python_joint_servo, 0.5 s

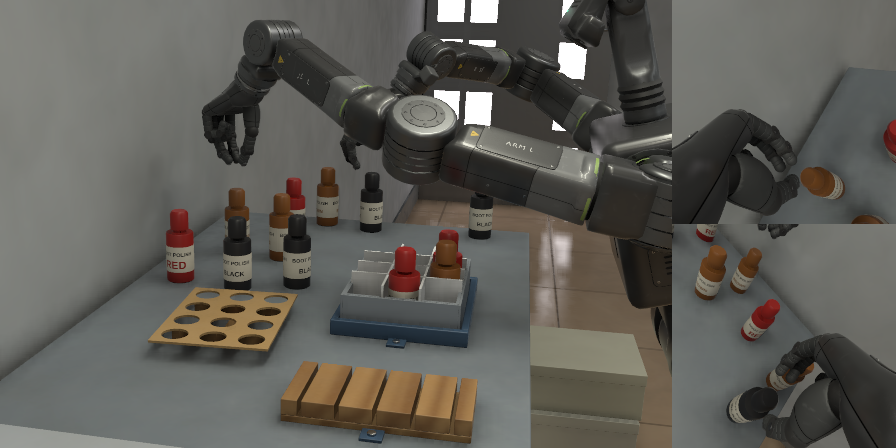R joints 137 56 -101 112 -93 70 -136, 540 -209 932, 0 0 -100, 97 26 0, 45, tips 15 17 125, 24 77 125, 6 77 125, -10 40 66, -21 39 59. L joints 116 -1 -62 33 70 -77 2, 737 -5 966, -1 0 -100, -86 51 0, 9, tips 16 -34 123, 23 -58 124, 6 -58 124, -10 -40 65, -21 -39 58. Torso joints 120. Base. Camera 282 1369 1243, 19 -95 -26, -98 -21 2
right.servo_j([2.396, 0.983, -1.763, 1.961, -1.622, 1.224, -2.378])
right.gripper.move(0.045)
right.move_thumb(0.015, 0.017, 0.125)
right.move_index(0.024, 0.077, 0.125)
right.move_middle(0.006, 0.077, 0.125)
right.move_ring(-0.010, 0.040, 0.066)
right.move_little(-0.021, 0.039, 0.059)
left.servo_j([2.021, -0.019, -1.077, 0.579, 1.225, -1.339, 0.043])
left.gripper.move(0.009)
left.move_thumb(0.016, -0.034, 0.123)
left.move_index(0.023, -0.058, 0.124)
left.move_middle(0.006, -0.058, 0.124)
left.move_ring(-0.010, -0.040, 0.065)
left.move_little(-0.021, -0.039, 0.058)
torso.move(0.120)
base.move(0.000, 0.000, 0.000)

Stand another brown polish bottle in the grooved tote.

right.servo_j([2.394, 0.984, -1.763, 1.959, -1.622, 1.222, -2.380])
right.move_thumb(0.014, 0.017, 0.125)
right.move_middle(0.006, 0.076, 0.125)
left.servo_j([2.079, 0.105, -1.074, 0.758, 1.291, -1.456, 0.081])
left.gripper.move(0.001)
left.move_thumb(0.015, -0.038, 0.124)
left.move_index(0.024, -0.052, 0.125)
left.move_middle(0.006, -0.052, 0.125)
left.move_ring(-0.010, -0.040, 0.066)
left.move_little(-0.021, -0.039, 0.060)
